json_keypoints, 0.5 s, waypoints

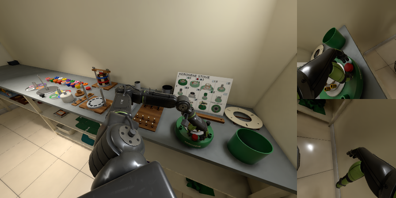R 224 -325 511, -10 -20 -97, 99 7 -12, 96, tips 15 -12 123, 21 106 124, 4 106 125, -13 107 122, -28 104 102. L 430 284 949, 1 0 -100, -75 66 -1, 45, tips 15 -17 124, 24 -76 125, 7 -77 125, -10 -40 66, -22 -39 60. Base. Head 66 35. Camera 55 82 1437, 33 75 -57, 92 -40 0
{"right": {"points": [236.0, -300.6, 628.0, 166.4, -328.9, 517.9, 281.3, -320.4, 504.3], "thumb": [15.0, -12.1, 123.1], "index": [21.1, 105.7, 124.2], "middle": [4.0, 106.4, 125.3], "ring": [-12.5, 106.7, 121.6], "little": [-28.2, 104.4, 102.2]}, "left": {"points": [429.0, 284.8, 1069.3, 405.7, 305.9, 949.1, 454.0, 262.9, 949.6], "thumb": [15.4, -16.9, 124.3], "index": [23.8, -76.2, 125.0], "middle": [6.7, -76.8, 125.0], "ring": [-9.9, -39.9, 66.0], "little": [-21.6, -38.8, 59.9]}, "base": [0.0, 0.0, 0.000], "head": [1.157, 0.610]}

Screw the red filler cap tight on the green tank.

{"right": {"points": [236.1, -300.5, 628.0, 166.6, -328.7, 517.9, 281.4, -320.3, 504.2], "thumb": [14.9, -12.0, 123.1], "index": [21.1, 105.6, 124.3], "ring": [-12.6, 106.7, 121.6]}, "left": {"points": [429.6, 284.1, 1068.4, 398.1, 280.2, 948.3, 462.3, 288.4, 948.6], "thumb": [15.3, -17.0, 124.4], "index": [23.8, -75.6, 124.9], "middle": [6.8, -76.9, 125.0], "ring": [-9.9, -39.8, 65.9], "little": [-21.4, -38.8, 60.0]}, "base": [0.1, -0.1, 0.000]}
